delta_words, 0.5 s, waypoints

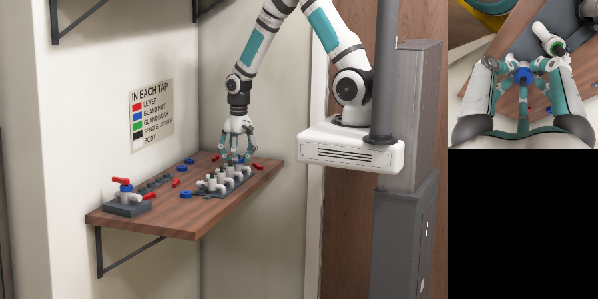R 47 604 2208, 0 100 1, -84 -1 55, 45, tips 0 -31 146, 29 -10 146, 18 25 147, -18 25 147, -29 -10 147. Base. Camera 666, 0 25 97, 100 0 0

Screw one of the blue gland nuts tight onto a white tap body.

R right 0 ccw 60 tipright 1 open 1t500499500i501500500m500500500r500500500l500500500 B500500500
